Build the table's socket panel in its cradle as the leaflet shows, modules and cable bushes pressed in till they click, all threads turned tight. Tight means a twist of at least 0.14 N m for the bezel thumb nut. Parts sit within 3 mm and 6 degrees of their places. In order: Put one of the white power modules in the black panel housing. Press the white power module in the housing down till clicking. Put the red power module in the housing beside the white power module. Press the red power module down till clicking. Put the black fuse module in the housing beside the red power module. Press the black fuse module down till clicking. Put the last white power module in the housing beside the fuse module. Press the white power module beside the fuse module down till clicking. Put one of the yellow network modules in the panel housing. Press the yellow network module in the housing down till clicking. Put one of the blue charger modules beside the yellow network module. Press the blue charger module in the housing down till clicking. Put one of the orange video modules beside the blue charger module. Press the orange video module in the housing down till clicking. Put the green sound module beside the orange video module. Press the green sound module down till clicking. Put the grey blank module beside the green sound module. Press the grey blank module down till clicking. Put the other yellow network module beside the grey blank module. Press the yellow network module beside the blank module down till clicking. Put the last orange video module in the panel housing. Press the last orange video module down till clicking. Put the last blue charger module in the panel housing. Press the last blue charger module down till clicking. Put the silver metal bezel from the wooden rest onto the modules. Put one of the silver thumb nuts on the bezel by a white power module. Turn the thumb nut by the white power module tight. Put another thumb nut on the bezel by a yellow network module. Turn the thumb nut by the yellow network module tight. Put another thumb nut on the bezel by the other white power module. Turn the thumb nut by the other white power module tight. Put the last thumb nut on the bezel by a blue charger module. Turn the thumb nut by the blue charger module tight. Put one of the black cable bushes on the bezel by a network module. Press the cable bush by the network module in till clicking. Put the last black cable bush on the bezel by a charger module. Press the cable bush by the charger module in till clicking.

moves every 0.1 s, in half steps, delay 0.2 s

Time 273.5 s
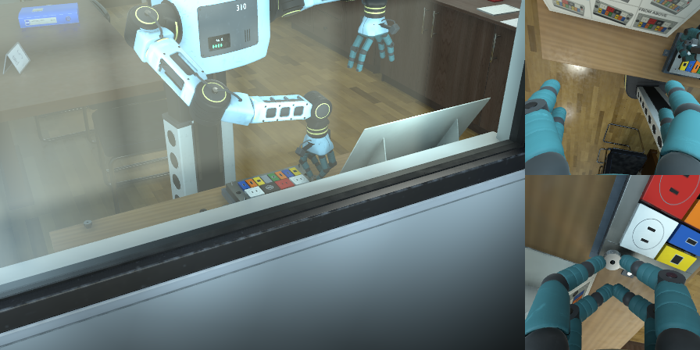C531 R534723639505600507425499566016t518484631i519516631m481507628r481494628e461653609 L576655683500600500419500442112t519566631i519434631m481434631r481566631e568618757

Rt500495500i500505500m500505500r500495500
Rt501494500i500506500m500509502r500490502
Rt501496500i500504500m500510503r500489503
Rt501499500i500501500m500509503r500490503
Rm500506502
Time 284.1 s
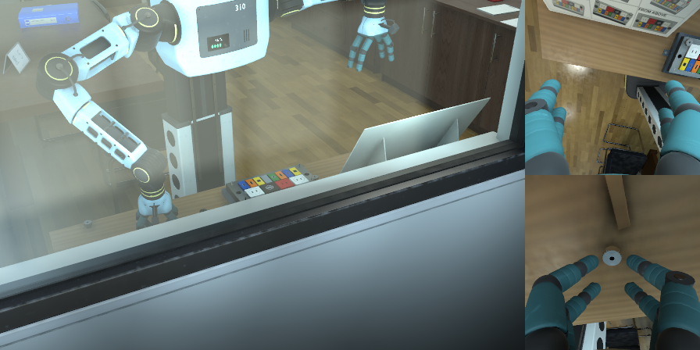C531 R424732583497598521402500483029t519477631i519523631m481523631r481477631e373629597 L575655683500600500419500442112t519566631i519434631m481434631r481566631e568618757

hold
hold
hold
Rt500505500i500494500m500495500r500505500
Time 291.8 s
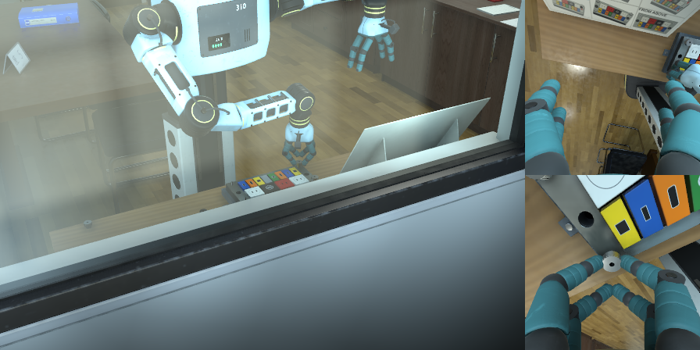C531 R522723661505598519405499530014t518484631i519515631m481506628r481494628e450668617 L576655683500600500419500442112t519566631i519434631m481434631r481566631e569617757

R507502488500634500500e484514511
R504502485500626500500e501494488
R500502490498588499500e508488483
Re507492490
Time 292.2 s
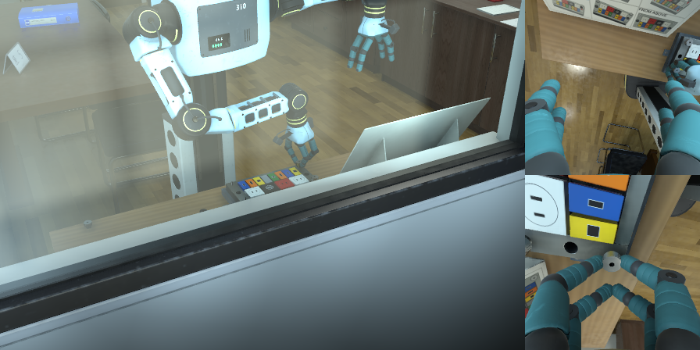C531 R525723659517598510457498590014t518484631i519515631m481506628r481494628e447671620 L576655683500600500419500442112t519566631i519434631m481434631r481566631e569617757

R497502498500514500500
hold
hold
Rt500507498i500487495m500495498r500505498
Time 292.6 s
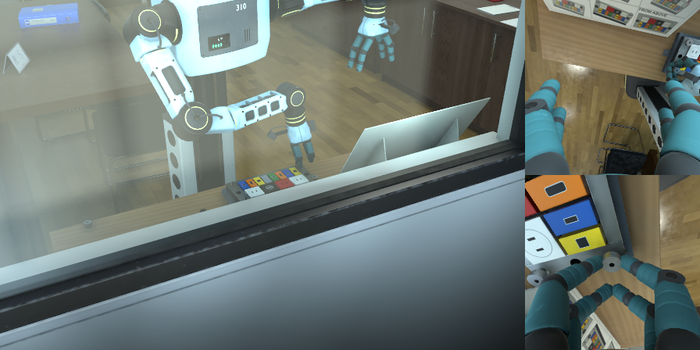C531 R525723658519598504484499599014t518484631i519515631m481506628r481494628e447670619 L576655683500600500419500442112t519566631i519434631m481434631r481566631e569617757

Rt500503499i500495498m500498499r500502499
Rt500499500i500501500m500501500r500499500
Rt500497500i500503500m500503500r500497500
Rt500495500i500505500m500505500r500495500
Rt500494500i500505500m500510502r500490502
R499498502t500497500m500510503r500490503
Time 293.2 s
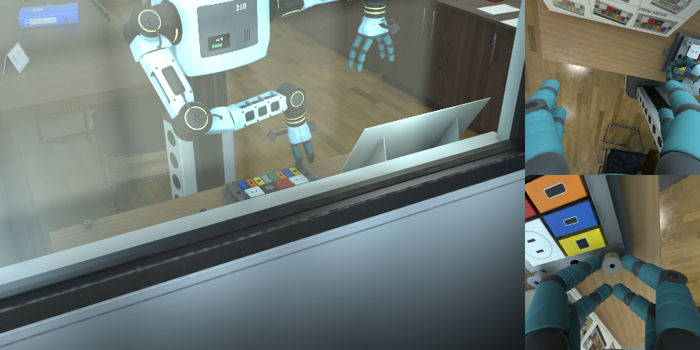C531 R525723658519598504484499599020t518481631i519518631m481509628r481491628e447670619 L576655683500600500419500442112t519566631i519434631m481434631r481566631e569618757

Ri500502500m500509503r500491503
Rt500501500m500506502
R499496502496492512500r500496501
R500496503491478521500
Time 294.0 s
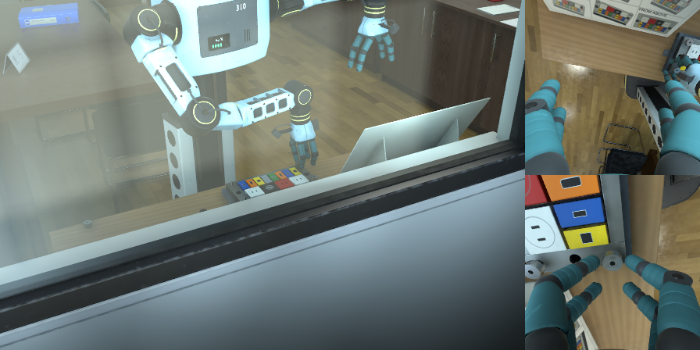C531 R525723659508600504454500589027t518479631i519522631m481521631r481479631e454666619 L576655683500600500419500442112t519566631i519434631m481434631r481566631e569618757

R480498510500362500500
R480498507500360500500
R478498503502360501500
R477498500502360501500
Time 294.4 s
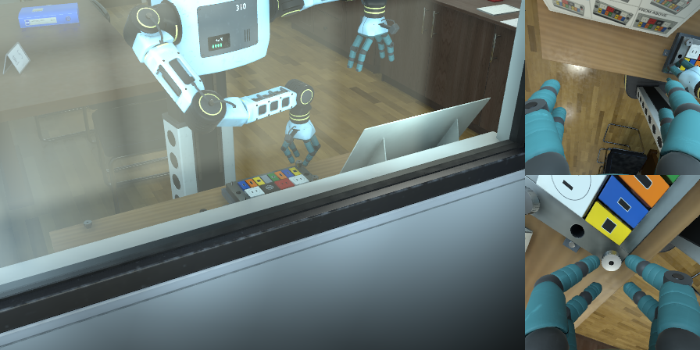C531 R522723661502600508403500525027t518479631i519522631m481521631r481479631e458660614 L576655683500600500419500442112t519566631i519434631m481434631r481566631e569617757

R478498496502362501500e517470488
R480498490500362500500e517472491
R483498487500362500500
R485498483500360500500
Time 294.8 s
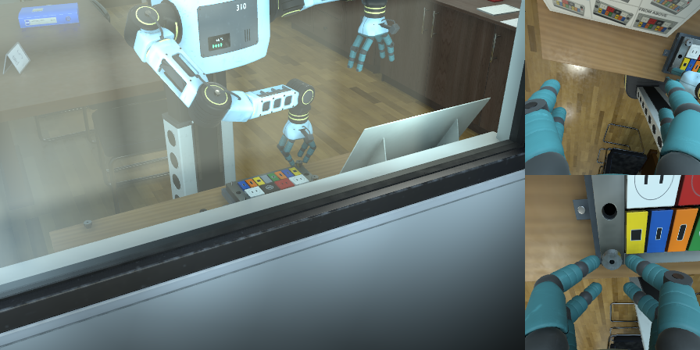C531 R518723661494600506424500435027t518479631i519522631m481521631r481479631e461654611 L576655683500600500419500442112t519566631i519434631m481434631r481566631e568617757

R489498481502360501500
R493498480502362501500
R497498480502362501500
R502498481500362500500
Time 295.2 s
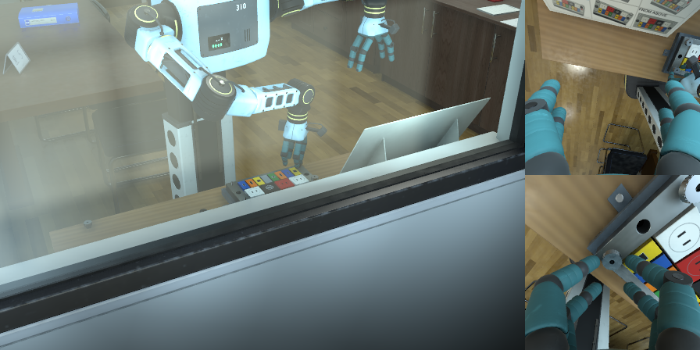C531 R517723658491600501489500401027t518479631i519522631m481521631r481479631e465648609 L576655683500600500419500442112t519566631i519434631m481434631r481566631e568617757

R506498482500360500500
R509498484500360500500
R513498487500360500500e513476500
R516498489500362500500
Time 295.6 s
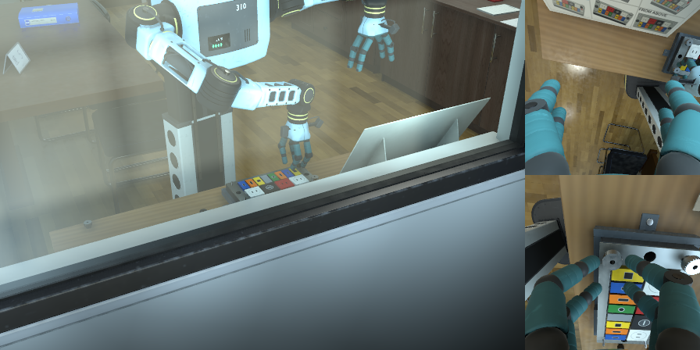C531 R518722654494600494568500427027t518479631i519522631m481521631r481479631e468642609 L576655683500600500419500442112t519566631i519434631m481434631r481566631e568617757

R518500493500362500500
R517500498500362500500
R518502503500362500500
R515502507500370500500
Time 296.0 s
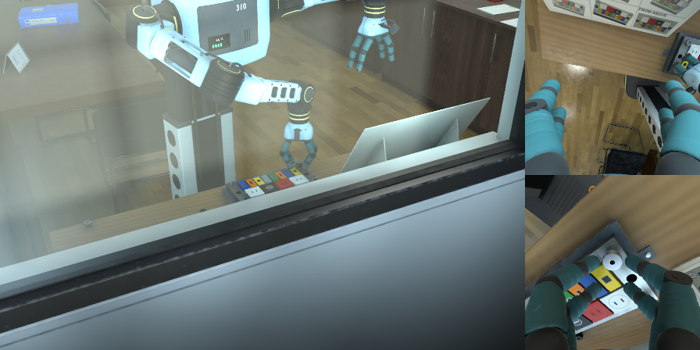C531 R521723653501600491600500504027t518479631i519522631m481521631r481479631e470638609 L576655683500600500419500442112t519566631i519434631m481434631r481566631e568617757

R509502504500410500500
R503500502
hold
R497498500500498500500
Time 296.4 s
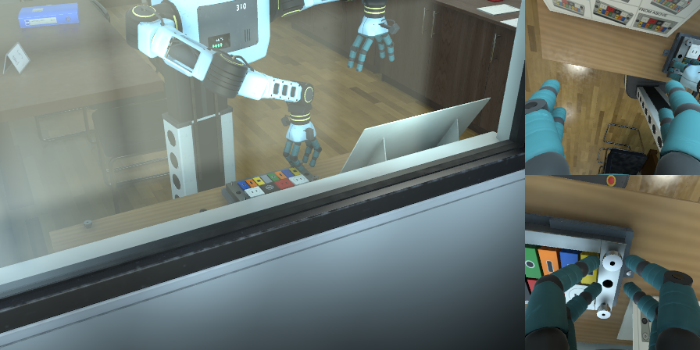C531 R524723653505600493580500560027t518479631i519522631m481521631r481479631e472635609 L576655683500600500419500442112t519566631i519434631m481434631r481566631e568617757

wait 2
R497500500t500505500i500495500m500495500r500505500
R497502500
R497502500500504500500t500505500i500495500m500495500r500505500
R497500500500508500500t500505500i500495500m500495500r500505500
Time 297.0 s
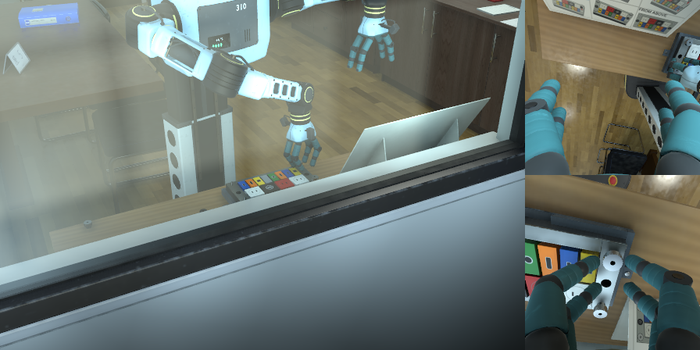C531 R524723653505600493580500560020t518482631i519519631m481518631r481482631e472635609 L576655683500600500419500442112t519566631i519434631m481434631r481566631e568617757

R496498499500518500500t500503499i500495498m500495498r500505498
R494498498500532500500t500508497i500486495m500488495r500512495
R490500497500568500500t500513494i500479490m500482491r500519491
R484500495500602500500t500514494i500478490m500483492r500517492
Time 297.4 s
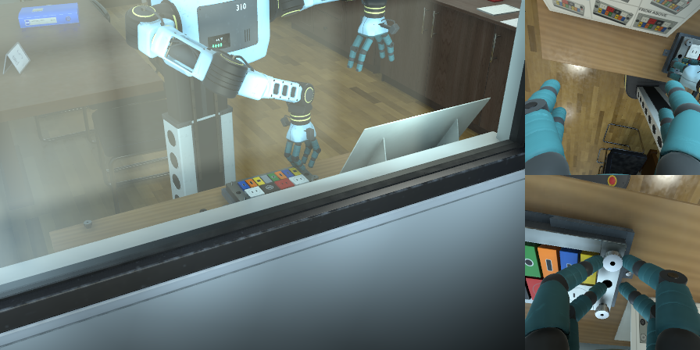C531 R523723653504600493584500555017t518484631i519517631m481513630r481487630e471635609 L576655683500600500419500442112t519566631i519434631m481434631r481566631e568617757

R480498497498624499500t500515494i500478490m500487494r500513494e487526497
R477498500498634499500
R478498506500636500500
R478498509500636500500
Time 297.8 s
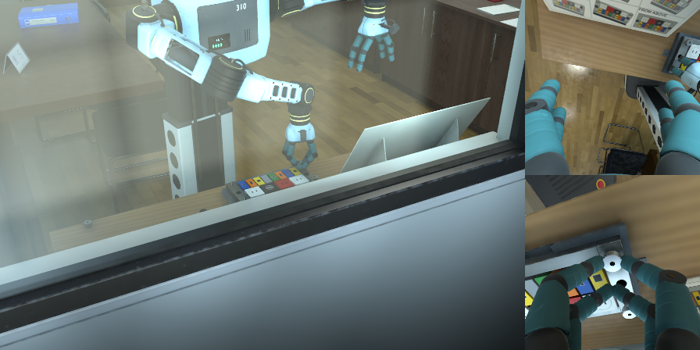C531 R521723653500600491600500497014t518485630i519515630m481506627r481495627e470639609 L576655683500600500419500442112t519566631i519434631m481434631r481566631e568618757

R482498514500636500500
R483498515498636499500
R488498519498636499500
R491498521500636500500e481536505
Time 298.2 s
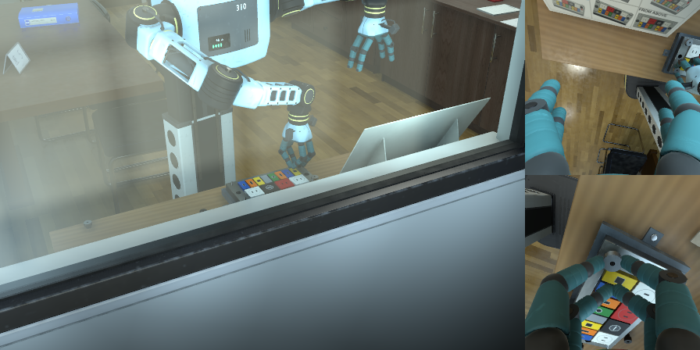C531 R517723655492600495556500417014t518485630i519515631m481506627r481495628e467644609 L576655683500600500419500442112t519566631i519434631m481434631r481566631e568618757

R497498520500636500500
R500498520500636500500
R503498520498636499500
R507498518498636499500
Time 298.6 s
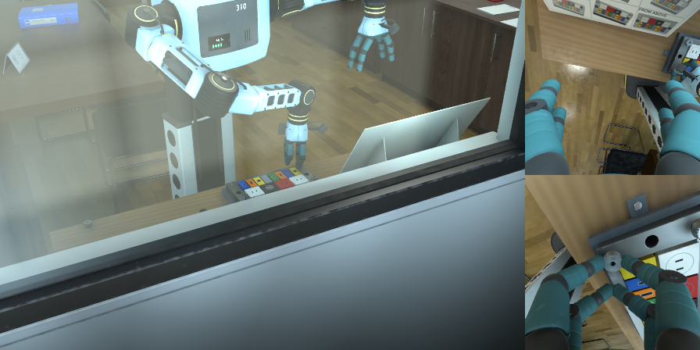C531 R517723658491600501486500401014t518485630i519516631m481506627r481495628e464650610 L576655683500600500419500442112t519566631i519434631m481434631r481566631e568618757

R511498516498636499500
R513498513501636498500e479534514
R514498508500636500500e478536516
R516498505498636499500
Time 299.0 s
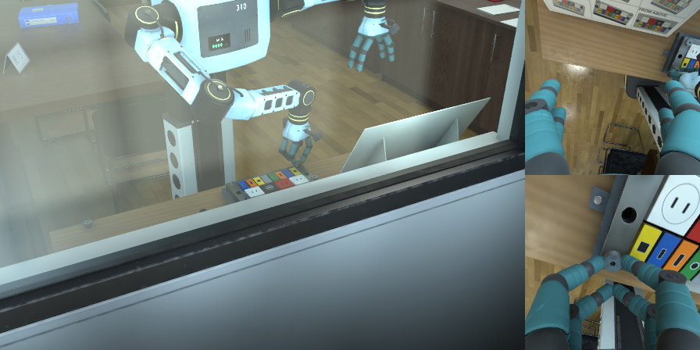C531 R519723661495600507417499444014t518485630i519516631m481506627r481495628e461655612 L576655683500600500419500442112t519566631i519434631m481434631r481566631e568617757

R517498501498636499500
R517498498498636499500
R516498492498636499500
R513498490500636500500
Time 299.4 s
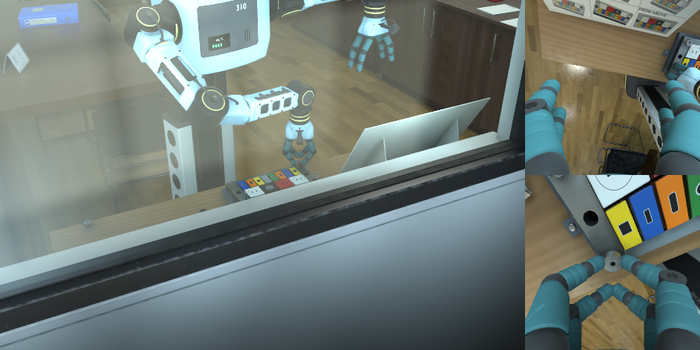C531 R522723661502600508403500524014t518485630i519516631m481506627r481495628e457661615 L576655683500600500419500442112t519566631i519434631m481434631r481566631e568617757

R511498486500636500500
R507498485498636499500
R503498482498636499500e489518521
R499498482498636499500e498506509
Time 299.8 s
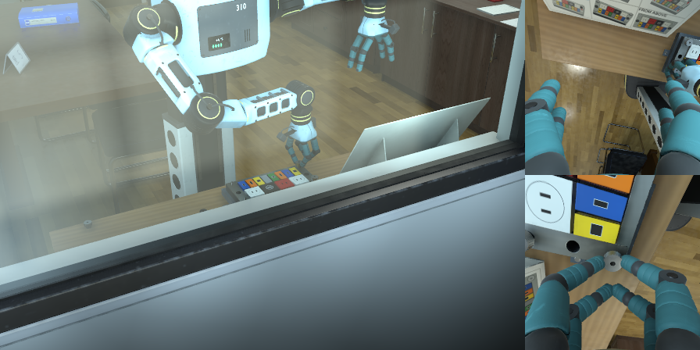C531 R525723659507600505453499588014t518485630i519516631m481506627r481495628e454666619 L576655683500600500419500442112t519566631i519434631m481434631r481566631e568617757

R495498481498636499500e498506509
R492498484500628500500
R493498490500590500500
hold
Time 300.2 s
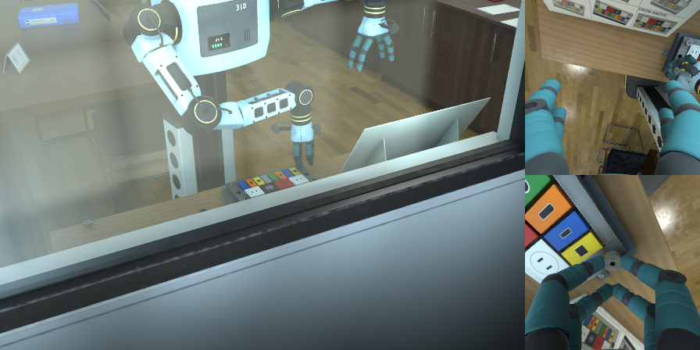C531 R525723655508600497534500594014t518485630i519516631m481506627r481495628e453668621 L576655683500600500419500442112t519566631i519434631m481434631r481566631e568617757

hold
hold
Rt501514494i499478490
Rt501511496i499483493m500491496r500509496
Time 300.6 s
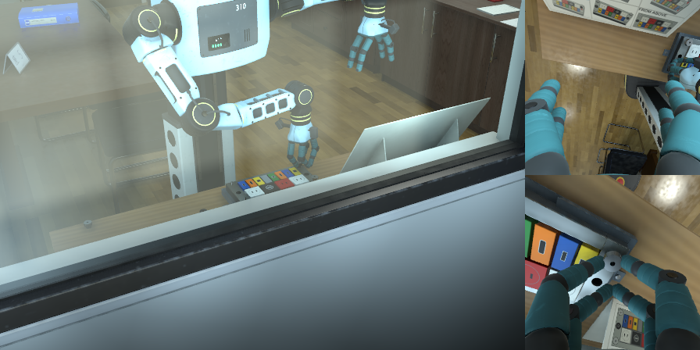C531 R525723654507600495560500580014t518485630i519515631m481506627r481495628e452669623 L576655683500600500419500442112t519566631i519434631m481434631r481566631e568617757

R499496502t500504499i500494498m500497499r500503499
Rt499499500i500501500m500501500r500499500
R499494502500494500500t499497500i500503500m500503500r500497500
R499496502500478500500t500496500i500505500m500505500r500495500
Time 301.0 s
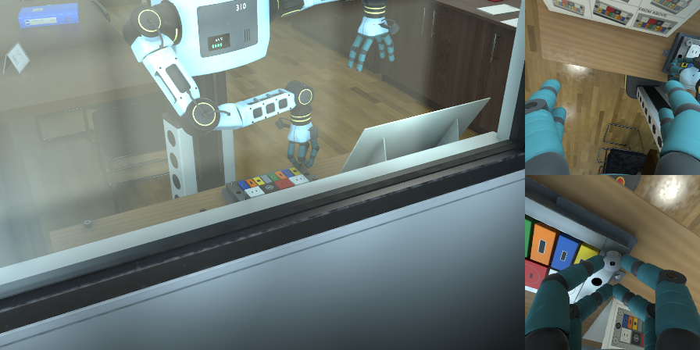C531 R525723654507600495560500580015t518484631i519516631m481506628r481494628e452669623 L576655683500600500419500442112t519566631i519434631m481434631r481566631e568617757

R501496508500440500500t501495500i500506500m500510502r500490502
R502498514500402500500i500503500m500510502r500489502
R501498518500374500500t500499500m500509502r500491502
R497498520500364500500m500506502r500494502
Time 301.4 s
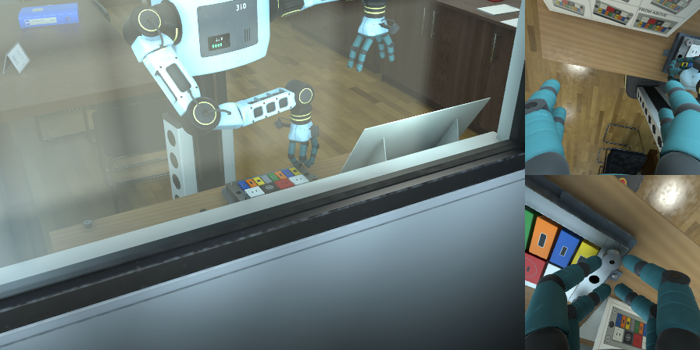C531 R525723656508600497532500595027t519478631i519521631m481515629r481485629e454667620 L576655683500600500419500442112t519566631i519434631m481434631r481566631e569617757

R493498520500362500500m500504501r500496501
R489498517502364501500
R486498515502364501500
R485498513502362501500
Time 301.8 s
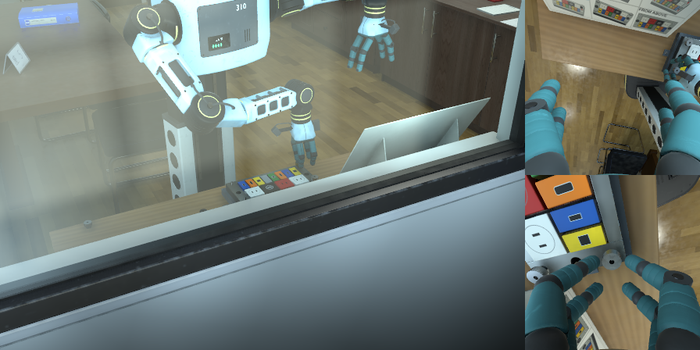C531 R525723659508600503460500592026t518479631i519521631m481520631r481480631e457661615 L576655683500600500419500442112t519566631i519434631m481434631r481566631e569617757

R481498511501362498500
R478498509501362498500
R476498502500362500500
R477498497500362500500
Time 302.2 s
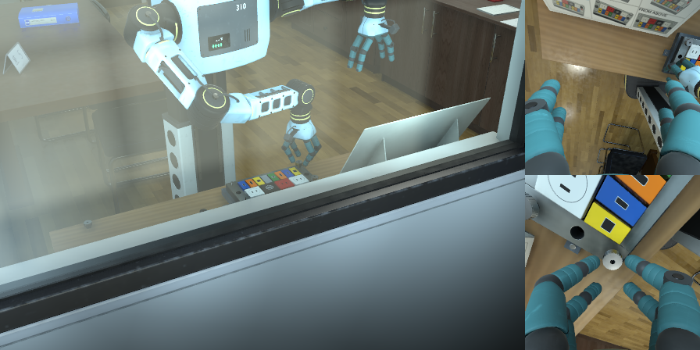C531 R523723662503600508405500531026t518479631i519521631m481521631r481479631e460655611 L576655683500600500419500442112t519566631i519434631m481434631r481566631e568617757

R478498493500364500500
R480498490502364501500e516474495
R483498487500362500500e517476498
R487498485500362500500
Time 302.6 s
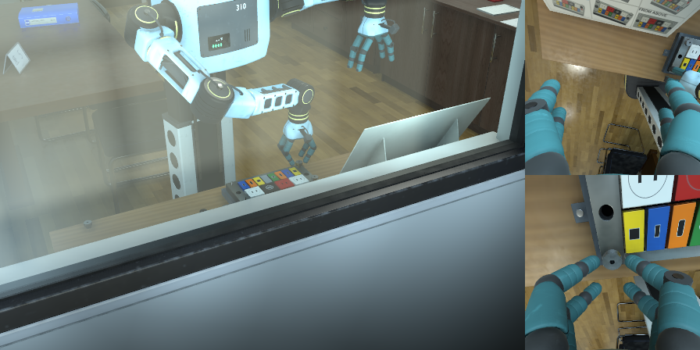C531 R519722661496600507414500449026t518479631i519521631m481521631r481479631e464650609 L576655683500600500419500442112t519566631i519434631m481434631r481566631e568617757

R489498481500362500500
R495498481500362500500
R499498479500362500500
R502500481500362500500
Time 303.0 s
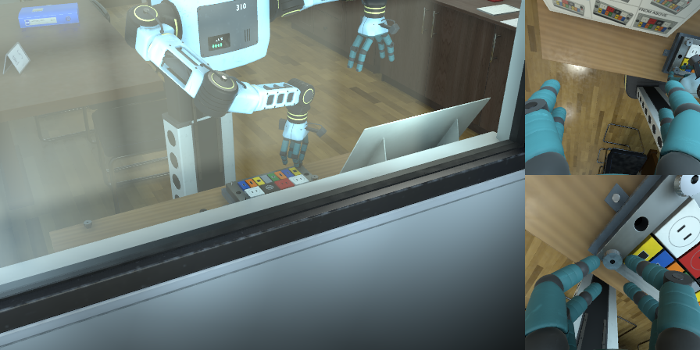C531 R517722658492600501481500402026t518479631i519521631m481521631r481479631e466645609 L576655683500600500419500442112t519566631i519434631m481434631r481566631e568617757

R506498482500364500500
R509498484500364500500
R513498487499364502500
R514498491500362500500
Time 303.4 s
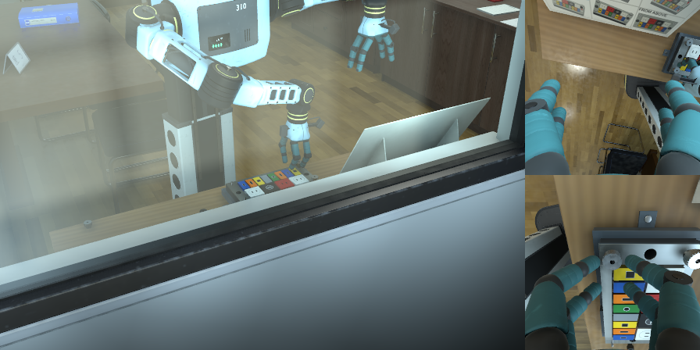C531 R518722654494600495561500421026t518479631i519521631m481521631r481479631e469639609 L576655683500600500419500442112t519566631i519434631m481434631r481566631e568617757

R518498493500362500500
R517498498500362500500
R518502503500362500500
R515504507500372500500
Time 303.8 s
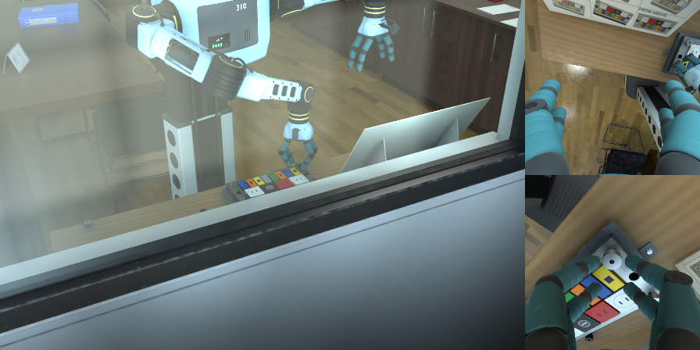C531 R521722653500600492600500493026t518479631i519521631m481521631r481479631e472634609 L576655683500600500419500442112t519566631i519434631m481434631r481566631e568617757

R511502506500412500500
R503500502500456500500
R499498502500486500500
hold
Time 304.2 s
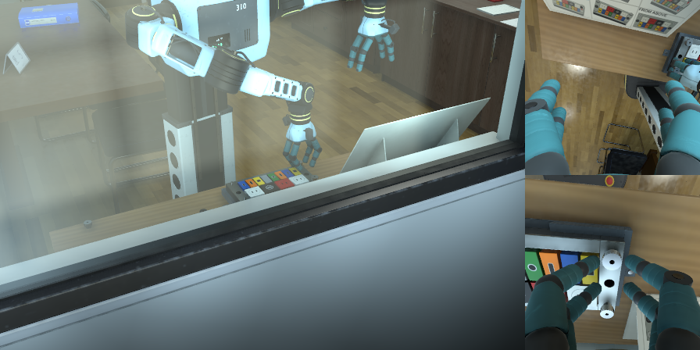C531 R524723653505600493580500559026t518479631i519521631m481521631r481479631e473632610 L576655683500600500419500442112t519566631i519434631m481434631r481566631e568617757

hold
R497500500
hold
Rt500505500i500495500m500496500r500505500
R497500500
R497500500500502500500t500505500i500495500m500496500
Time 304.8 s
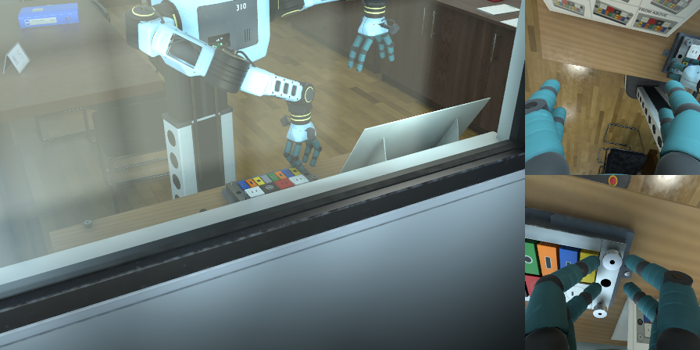C531 R524723653505600493580500560024t518480631i519521631m481521631r481479631e473632610 L576655683500600500419500442112t519566631i519434631m481434631r481566631e568617757

R497500500500506500500t500505500i500495500m500496500r500505500
R496500499500514500500t501500500i500499500m500496500r500505500e496510499
R494500498501522498500m500496500
R490500497500548500500t500507498i500491497m500493498r500506498
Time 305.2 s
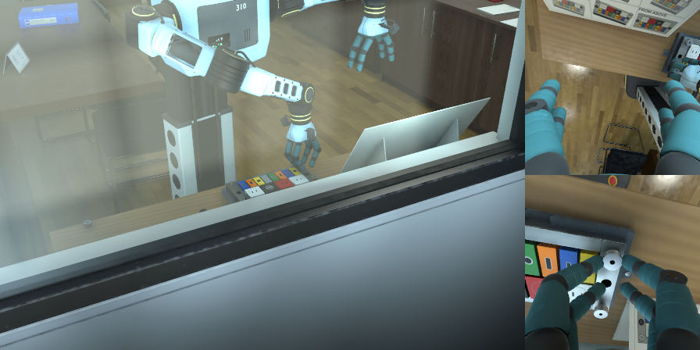C531 R524723653505600493582500558017t518484632i519517631m481516631r481485631e473632610 L576655683500600500419500442112t519566631i519434631m481434631r481566631e568617757

R485500496498586499500t500513495i500482493m500486494r500513494
R480500497498618499500t500517493i500476489m500481490r500519490
R478500499498636499500m500485492r500515492
R478498503500640500500t500516493i500476489
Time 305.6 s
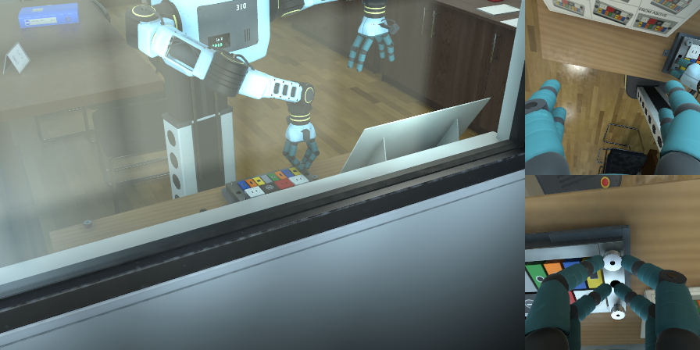C531 R521723653501600491600500506014t519485631i519516631m481506627r481495627e472635609 L576655683500600500419500442112t519566631i519434631m481434631r481566631e568617757

R480498507500640500500r500512494
R481498511500640500500
R483500515500640500500
R487498517500640500500e484534501
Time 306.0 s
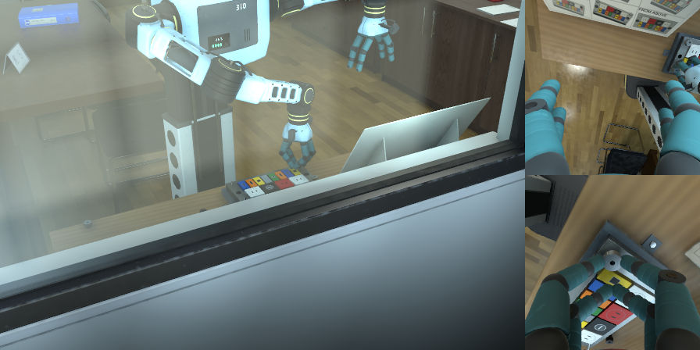C531 R518723654494600494569500428014t518485631i519515631m481506627r481495627e470639609 L576655683500600500419500442112t519566631i519434631m481434631r481566631e568617757

R490498520500640500500
R494500521500640500500
R499500522498640499500
R503498520498640499500
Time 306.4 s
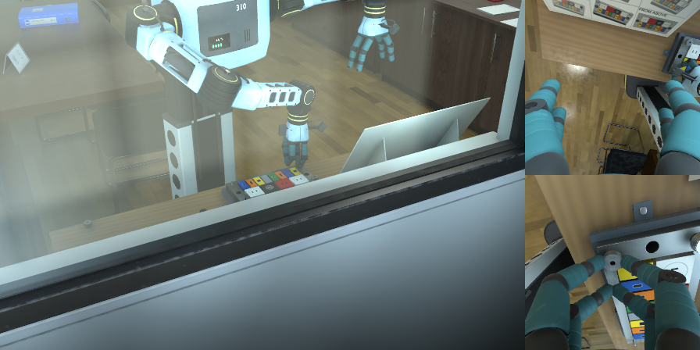C531 R517723657491600500501500400014t518485631i519516631m481506627r481495627e467645609 L576655683500600500419500442112t519566631i519434631m481434631r481566631e568618757

R507498518500640500500
R511498516500640500500
R513498513500640500500
R516498509498640499500e480534513
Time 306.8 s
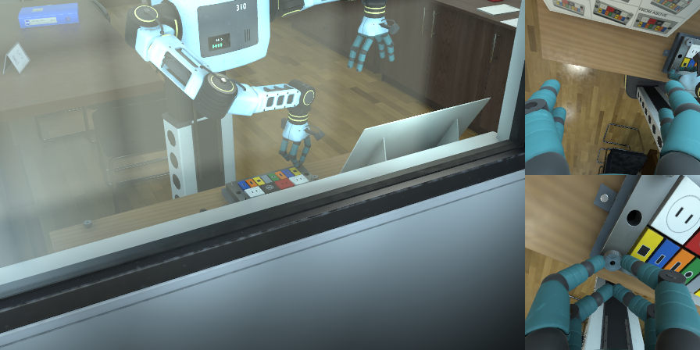C531 R519723661494600507418499443014t518485631i519516631m481506627r481495627e464650610 L576655683500600500419500442112t519566631i519434631m481434631r481566631e569618757

R516498505498640499500
R517500501498640499500
R516498495500640500500
R514498491500640500500
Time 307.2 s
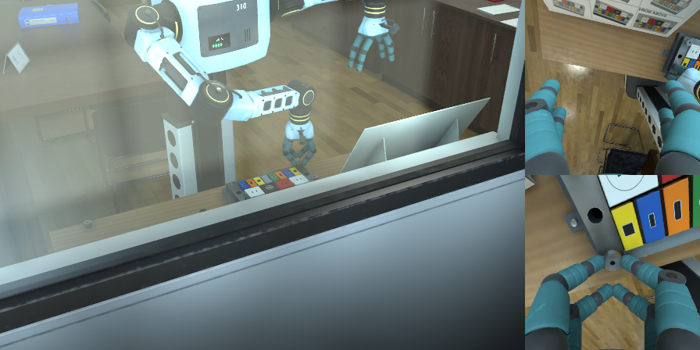C531 R522723662501600508403499525014t518485631i519516631m481506627r481495627e461656612 L576655683500600500419500442112t519566631i519434631m481434631r481566631e568617757

R513498490498640499500
R511498486498640499500
R506498482498640499500
R502498481498640499500
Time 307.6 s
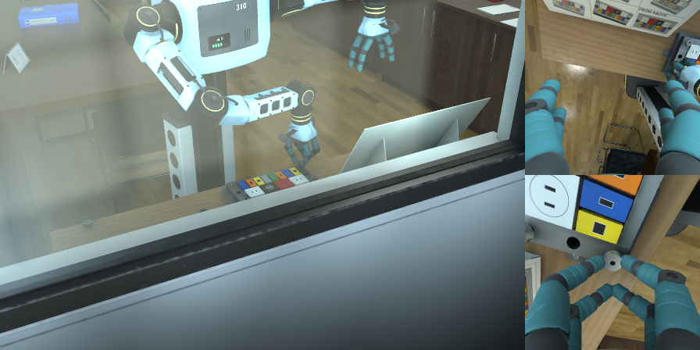C531 R525723659507600504456499590014t518485631i519516631m481506627r481495627e457661615 L576655683500600500419500442112t519566631i519434631m481434631r481566631e568617757

R497498480498640499500
R495498481498640499500
R491498483498640499500e481536541
R490498487500616500500
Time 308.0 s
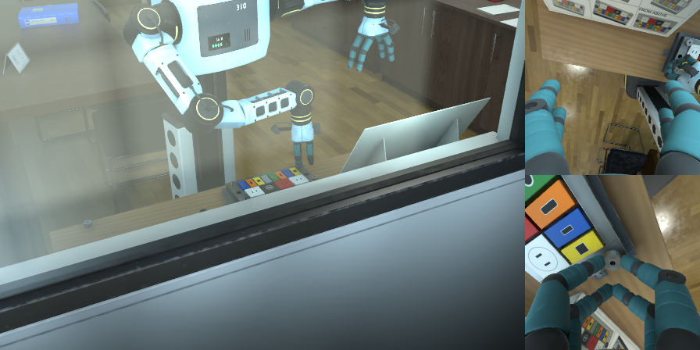C531 R525723656508600498529500596014t518485631i519516631m481506627r481495627e454666619 L576655683500600500419500442112t519566631i519434631m481434631r481566631e568617757

R490498493500570500500
hold
R497498500
Rt500515494i501476488
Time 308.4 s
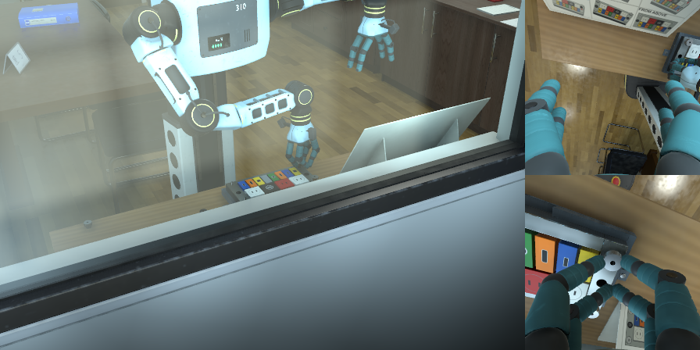C531 R524723654506600494573500569014t518485631i519516631m481506627r481495627e451670624 L576655683500600500419500442112t519566631i519434631m481434631r481566631e569618757

hold
Ri501476488
Ri501476488
R499496502i501476489
Ri501476489
Ri501476489
Ri501476489
Ri501476489
Ri502476489
Rt500512496i501482492m500491496r500509496
Rt500504499i500494498m500497499r500503499
R497494500t500499500i500501500m500501500r500499500
R499494502500492500500t500497500i500503500m500503500r500497500
R500494503500478500500t500496500i500505500m500505500r500495500
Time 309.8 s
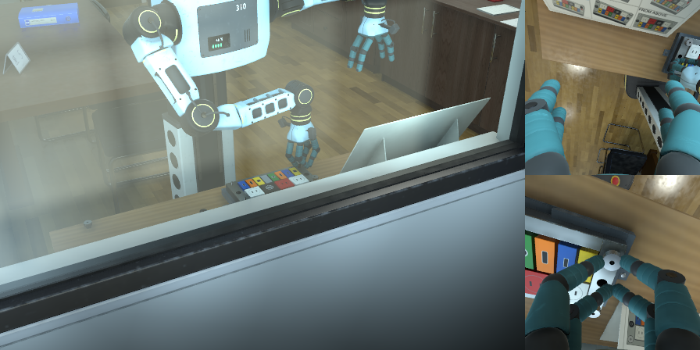C531 R524723654506600494573500569015t519484631i519516631m481506628r481494628e452670624 L576655683500600500419500442112t519566631i519434631m481434631r481566631e568618757

R501498508500442500500t500495500i500506500m500509502r500490502
R503498512500406500500i500504500m500510503r500489503
R503498515500380500500t500499500m500509503r500491503
R502498517500370500500m500506502r500494502
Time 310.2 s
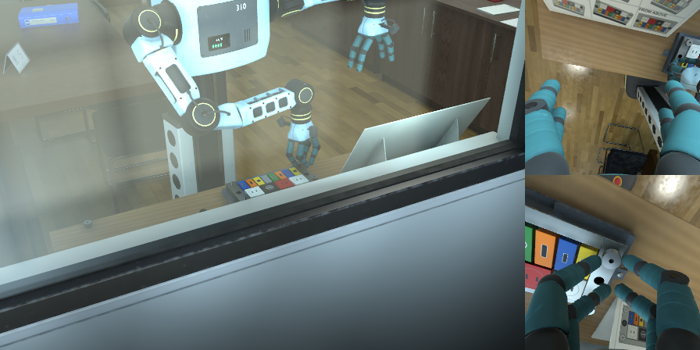C531 R525723655507600495556500583026t519479631i519521631m481513629r481487629e453668621 L576655683500600500419500442112t519566631i519434631m481434631r481566631e569618757

R498498519500368500500m500504501
R495498519500368500500r500498500
R491498518502370501500r500498500
R487498517502370501500m500501500
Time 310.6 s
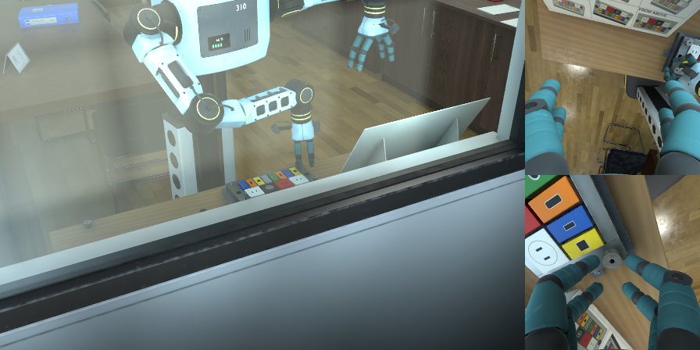C531 R526722658509600501481500598027t519479631i519522631m481520631r481480631e456663616 L576655683500600500419500442112t519566631i519434631m481434631r481566631e569618757

R482498514502368501500
R481498511503368500500
R480498507501368498500
R479498504500368500500
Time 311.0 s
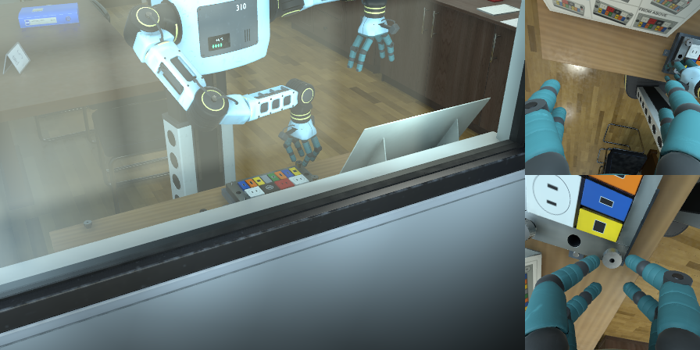C531 R523722661504600507416500554027t519479631i519522631m481521631r481479631e460657612 L576655683500600500419500442112t519566631i519434631m481434631r481566631e569618757

R478498499500368500500
R479498494500368500500
R480498490502370501500
R481498488502370501500
